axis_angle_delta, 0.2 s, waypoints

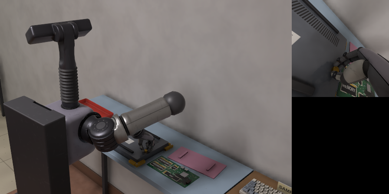R 419 -74 42, 0 1 -100, 94 -35 -1, 10, tips 13 28 104, 20 50 105, 5 51 105, -8 34 52. Base. Camera -711 -957 991, 71 56 -43, 63 -78 3

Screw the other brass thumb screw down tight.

position: -0.1 0.0 0.1; rotation: -0.02 0.00 -1.00 26.0; gripper: 0.0; thumb: 0.2 1.3 -0.4; index: -0.1 -0.6 -0.2; middle: 0.0 -0.8 -0.4; ring: 0.0 0.0 -0.2
